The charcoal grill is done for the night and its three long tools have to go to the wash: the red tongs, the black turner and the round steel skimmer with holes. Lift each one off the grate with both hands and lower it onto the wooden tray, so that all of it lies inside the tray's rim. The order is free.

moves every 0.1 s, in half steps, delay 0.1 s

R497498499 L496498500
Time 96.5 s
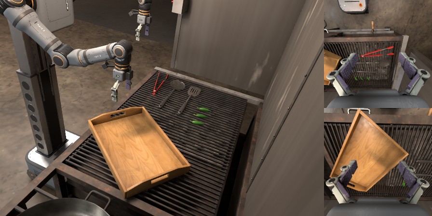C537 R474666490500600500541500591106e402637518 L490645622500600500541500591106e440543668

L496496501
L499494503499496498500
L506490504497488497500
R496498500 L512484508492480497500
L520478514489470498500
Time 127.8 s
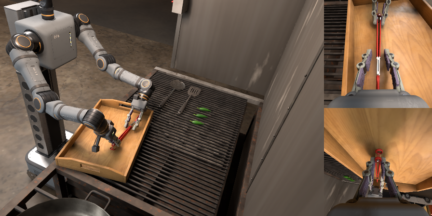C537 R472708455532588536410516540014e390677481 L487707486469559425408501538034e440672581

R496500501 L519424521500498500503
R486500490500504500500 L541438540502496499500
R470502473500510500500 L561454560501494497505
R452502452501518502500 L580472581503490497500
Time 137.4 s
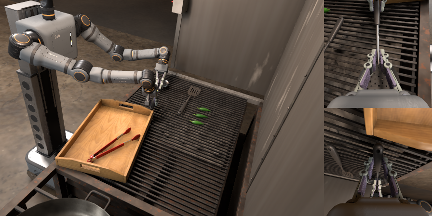C537 R513702537520590538403514519025e420658524 L522702582491569428402507519008e450683641

R459430454505510496500 L477424451503512497500
R441452430505516496500 L469440424505518496500
R428468416507520495500 L461454408504522494500
R418482407507522495500 L455466397504524494500
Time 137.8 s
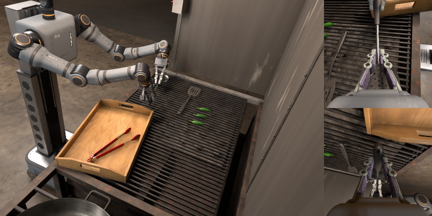C537 R506692528526589538405516526025e416668523 L518692573487571430404509527008e452681633

R413490405507524495500 L451474393502524495500
R413494405505522496500 L450480391502524495500
R413498405503522497500 L447484389502524495500
R413500405503522497500 L447488389501524497500
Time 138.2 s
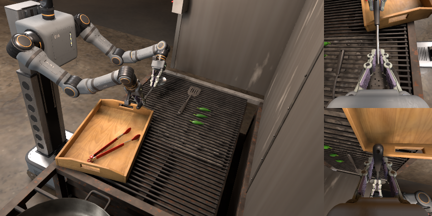C537 R493691513534587537410518539025e407681517 L511689556480573434409511540008e452681618

R410500404502522499500 L445490388501522497500
R409500406502522499500 L443494389499522498500
R409500406500522500500 L441494390499522498500
R409500406501520502500 L439496390498522501500
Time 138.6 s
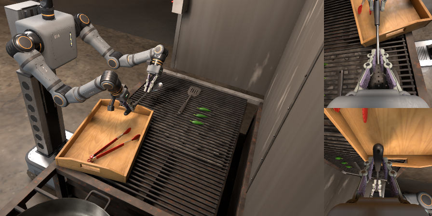C537 R479691498539586533416519550025e396689507 L503688538473573437415512551008e450680604

R409498406499520503500 L437498389498520501500
R410498408500520504500 L437500389499520503500
R410498408498520505500 L435502390499520503500
R408498411498518507500 L434502393498520505500
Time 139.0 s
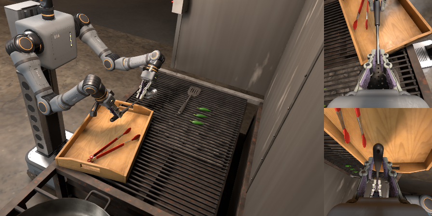C537 R466691483542586528422518559025e382692492 L493689520465573441421511560008e446676591

R408496411498518507500 L434504393496518506500
R412498414497518508500 L433508397497518508500
R413502417497516510500 L435512401497516508500
R424512428497514510500 L441522413497514508500
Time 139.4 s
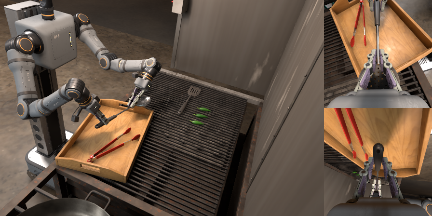C537 R452691469541588523427516567025e365687477 L483690503456570444427509568008e443669581

R435522441497512508500 L450532429497512508500
R455542459498508505500 L464548451498508505500
R472558476498506505500 L477562472
R486566490 L490568491
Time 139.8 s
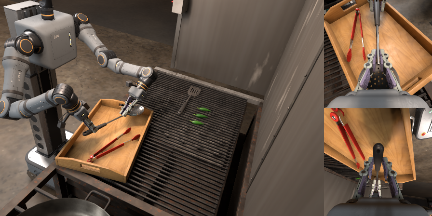C537 R443697461539590521430514570025e352683471 L476697493451568446431507572008e443664577

R496566500 L496568501
R497556503500500500500 L500558504
R497544503 L498544507500498500523
R497528503 L498528505
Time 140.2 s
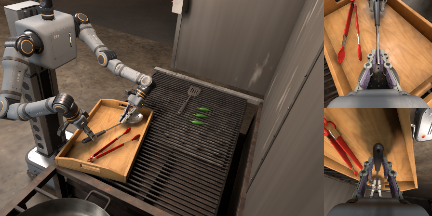C537 R443707460538590521431513571024e349686473 L476707492450568446431507572008e443663578

hold
hold
hold
hold
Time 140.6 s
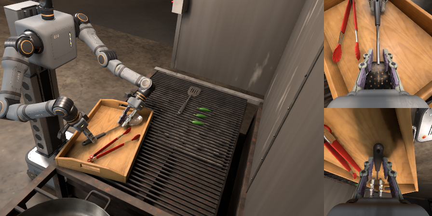C537 R443709461538590521430514571024e349687474 L476709492451568446431507572032e443664578

hold
hold
hold
L498496505
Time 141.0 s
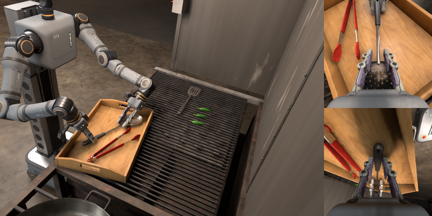C537 R443709461538590521430514571024e349687474 L476709492451568446431507572032e443664578

R501496502 L498496507
hold
L498496507
R500496504
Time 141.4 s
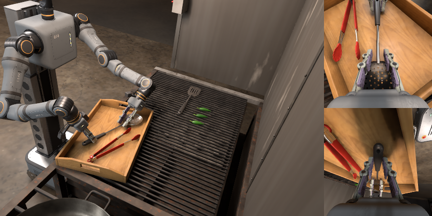C537 R443709460538590521430514571024e349687474 L476709493451568446431507572032e443664578

hold
hold
hold
L496472506
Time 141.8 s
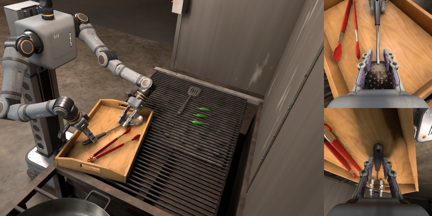C537 R443708461538590520430514571024e349687474 L476709493451568446431507572032e443664578

L498446507501500497500
L510426509502502493500
R496496501 L525422514504502488506
R494496496499494498500 L550438524509502477500
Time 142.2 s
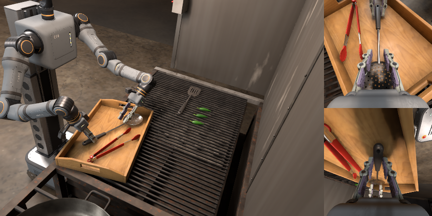C537 R443708461538590521430514571024e349687474 L478700493453570446431509572032e443663578

R490498491499486498500 L570458533512502470511
R487498483500476500500 L588476541516504462500
R484498480498470501500 L599486548516504458506
R483498477498466501500 L604492555519502454500
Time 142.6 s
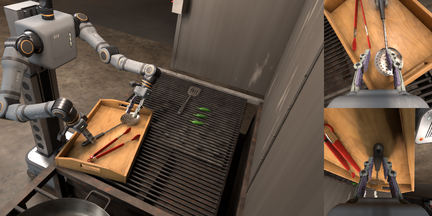C537 R442709458536590524424514563025e349685472 L491695499466581453435515574048e448654578

R481498477498464501500 L606494560518502452506
R481496477500464500500 L603494563520500452500
R481496477500466500500 L605496567520500452506
R483496479499470498500 L602500571523500453500
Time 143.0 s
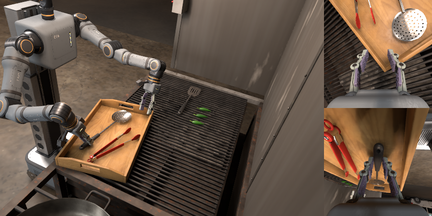C537 R439709454531590531413514547024e352683471 L508695508487592462440523576059e451649580

R485496482499472498500 L603500574525500452504
R489496487500478500500 L601502579525500454500
R490498491500482500514 L600502584525500454500
R493498494 L600506588527500453500
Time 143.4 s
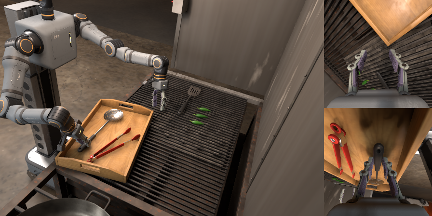C537 R437708451526590535407514534024e354682470 L525695519511596474447527580063e453648582

L599508591528500455500
R496498501498498501500 L598508595530500454500
L598510602530500456500
L597512609530500456500
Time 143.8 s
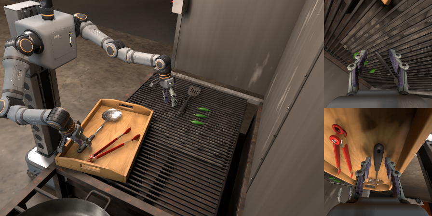C537 R437709451525590535406514532039e355682470 L541697533533594489454527584062e454651585

L596514613531500458500
L592516617529502459500
L586516615528502461500
L575516606525502465500
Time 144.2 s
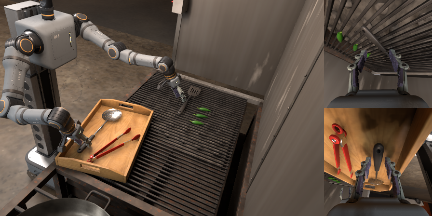C537 R437709451525590535406514532039e355682470 L556700550553585503460522589063e455657590

L561514594523502470500
L546510577517502477500
L533508560513502482500
L519502538508502488500
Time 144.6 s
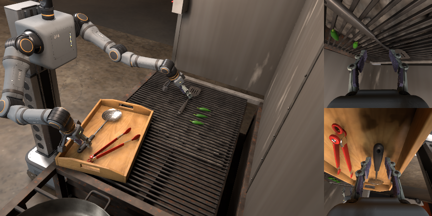C537 R437709451525590535406514532039e355682470 L565701563564576510464518591063e456662594

hold
hold
L498498505
hold
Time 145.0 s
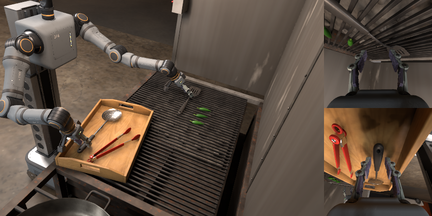C537 R437709451525590535406514532039e355682470 L567702565566574512465517592063e456663595

hold
hold
hold
L497500503
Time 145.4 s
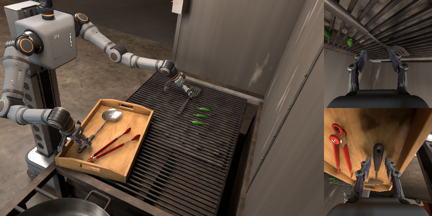C537 R437709451525590535406514532039e355682470 L567702565566574512465517592063e456663595

hold
hold
hold
L497518503
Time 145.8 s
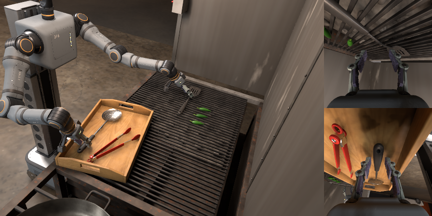C537 R437709451525590535406514532039e355682470 L567702565566574512465517592063e456663595

L497536503
L497546503
L499542503
L497528503
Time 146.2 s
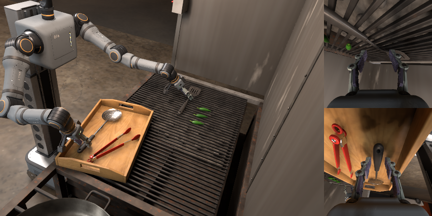C537 R437709451525590535406514532039e355682470 L567708565566574512464517592063e456663595

hold
hold
L495500504500500500460
L497498503500500500460
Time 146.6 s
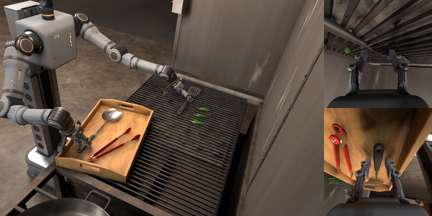C537 R437709451525590535406514532039e355682470 L567711565566574512464517592063e456662595

L497496503500500500460
L495496504500500500460
L495498504498500501460
L495498504498500501464
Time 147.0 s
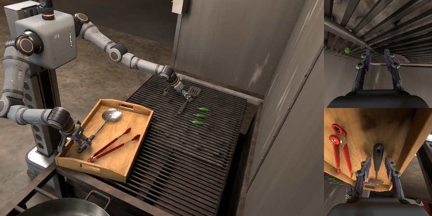C537 R437709451525590535406514532039e355682470 L567710565566574512464517592024e456662595

hold
L495502504500500500500
hold
hold
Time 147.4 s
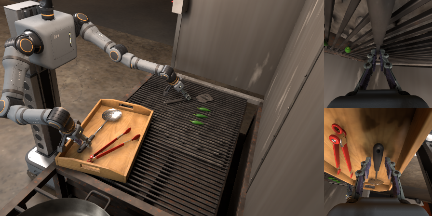C537 R436709451525590535406514532039e355682470 L567710565566574512465517592008e456662595

hold
hold
L474500505500492500500
L449500507500482500500
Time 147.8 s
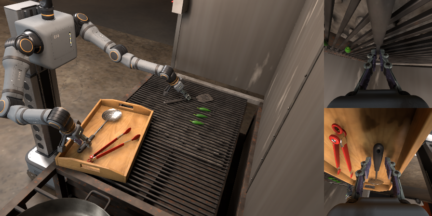C537 R437709451525590535406514532039e355682470 L567710565566574512464517592008e456663595

L425500505500470500500
L414500505500462500500
L416498504501458502500
L420498503501456502500
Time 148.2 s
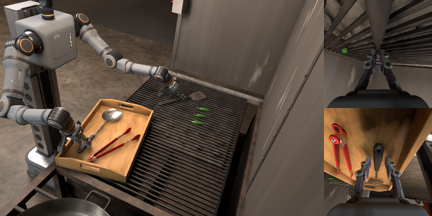C537 R436709451525590535406514532039e355682470 L555710565564574523449518584008e448674592

L428498502501456502500
L432498500500456500500
L435500499500456500500
L437500498500456500500
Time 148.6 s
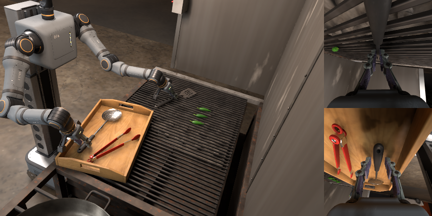C537 R437709451525590535406514532039e355682470 L544710565556574537431517570008e444676588

L439500497500456500500
L439500497498456501500
L441500497498456501500
L442500499498456501500
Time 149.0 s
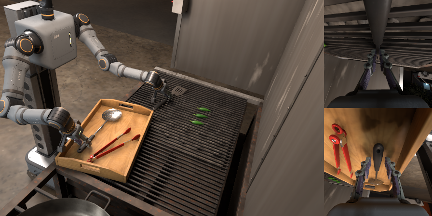C537 R436709451525590535406514532039e355682470 L535710564546574549416518552008e442673584

L440500499501456502500
L438500500501458502500
L441500501499460503500
L445500502498464501500
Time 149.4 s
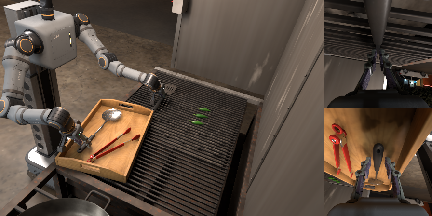C537 R436709451525590535406514532039e355682470 L526710564534574559407517532008e443669581

L452500503498470501500
L461500504500478500526
L474500504500486500500
hold
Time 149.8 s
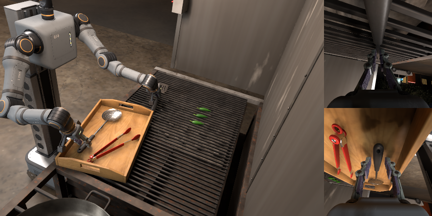C537 R436709451525590535406514532039e355682470 L520710564525574563403518518009e442668580

hold
hold
hold
hold
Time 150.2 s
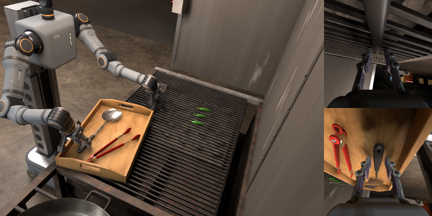C537 R437709451525590535406514532039e355682470 L519710564524574563403517517034e442668580

hold
hold
hold
R499492503 L498498505498500501500
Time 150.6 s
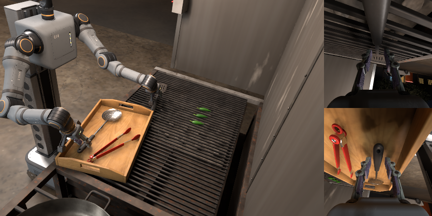C537 R437709451525590535406514532039e355682470 L519710564524574563403517517035e442668580

R499472503 L498496507489502504500
R501446502 L498496511477504507500
R508424505499500498500 L500496517465504509500
R519418512496498495500 L501496519459506511500
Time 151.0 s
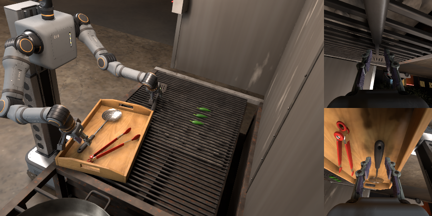C537 R437703451525590535406514532039e356680469 L519710564523580555403516517034e441672582

R545432523492498490500 L501498521456506513500
R571452535491496486500 L503498518454508513500
R598474549488496481500 L503500518452508514500
R616486563487494477500 L503500518452506514500
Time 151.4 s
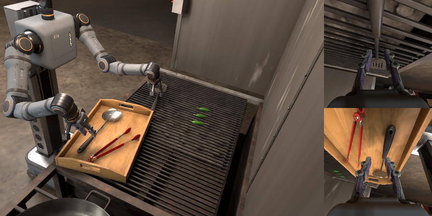C537 R446694455531590532407521530039e366681471 L520710567518593533402513517034e442679589

R625492575489494476500 L503500518452506514500
R626492583491494476500 L502500516452506514500
R624494590494494479500 L502498516451506512500
R620494596495494482500 L502498516452504514500
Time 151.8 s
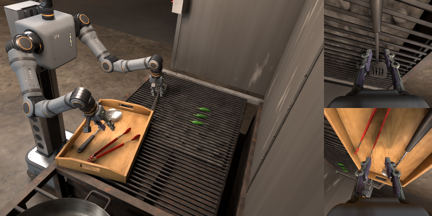C537 R466693467540587529409534525039e381685482 L520710569512599507402511517034e445682599

R614494602499494485500 L502498516452504514500
R610494608500494489500 L501496515452504514500
R603496613504494494500 L499496515452504514500
R598496617504494499500 L499496515452504514500
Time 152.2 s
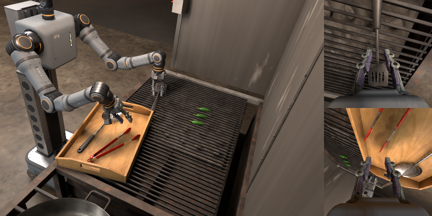C537 R484693483544584530411539522039e395685496 L521710571505598481402508517034e448684611

R591496622505494502500 L500498517450502515500
R586496626507494506500 L502498516450502515500
R581496628506494511500 L500500517450502515500
R576498632505494513500 L502500516450502515500
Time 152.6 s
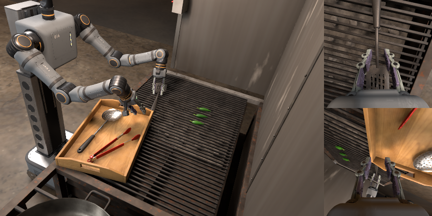C537 R499692502540585535409535520039e407679509 L521710574497590456402505517034e450685623

R568498635504494516500 L502502516450500515500
R562498635505494518500 L502502516452500514500
R553498628503496518500 L501502515456500513500
R543504619502496516500 L501502513459500511500
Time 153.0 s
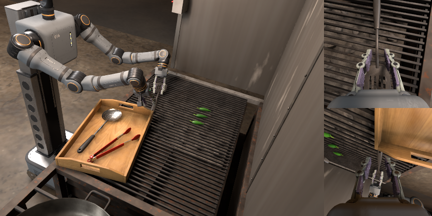C537 R510692523530587538405525517039e416667519 L522711576490575435402502517034e450684632

R530518596501498515500 L500502511465500509500
R521536571500498511500 L498500507471498507500
R509546541 L498498505
R503546520501500502500
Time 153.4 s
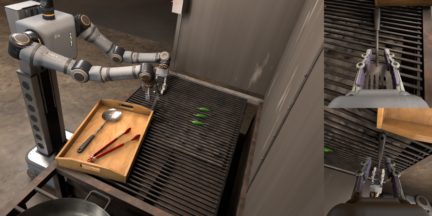C537 R515697536523589538403518516039e421656524 L522711578487562423401500517034e450684637

R498534505
hold
hold
hold
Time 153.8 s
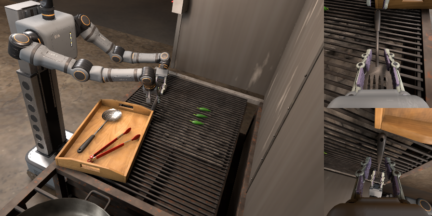C537 R515701537523589539403518516039e421657524 L522711578487561422401500516034e449684637

hold
hold
hold
R493498498
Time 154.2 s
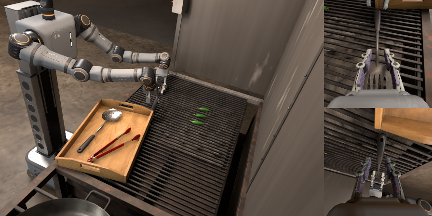C537 R515701537523589539403518516039e421657524 L522711578487561422401500516034e449684637

R490498495 L496496495
hold
hold
hold
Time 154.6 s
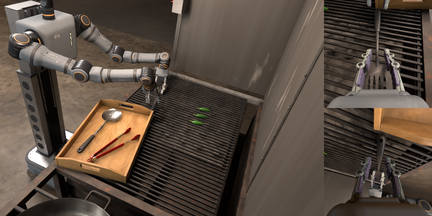C537 R515701536523589539403518516039e420658524 L522711577487561422401500516034e449684637

hold
R493514498 L497498499
R495528498501502502500
R494540496
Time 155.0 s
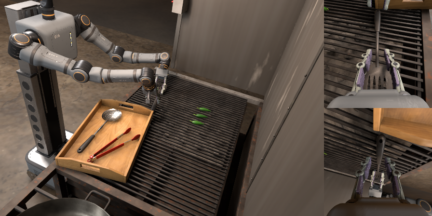C537 R514703536523589539403518516039e420658524 L522711577487561422401500516034e450684637

R495540498503504501500
R493536498 L501500497500502500500
R493530498 L502502495498504501500
R495518498
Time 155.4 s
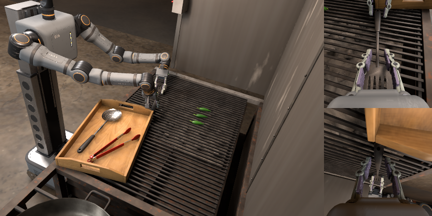C537 R514709536523589539403517518039e420659523 L523712577486561422401500517034e450683636

L499500496500504500500
hold
R494498500500500500484 L497498499500500500466
L497498499500500500500
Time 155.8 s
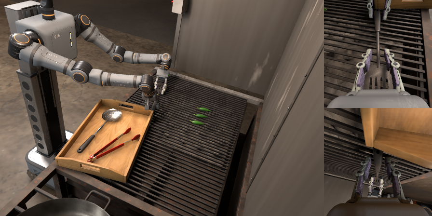C537 R515711536523589539403517518039e420658523 L523712577485561422402500519034e451683635

hold
hold
hold
hold
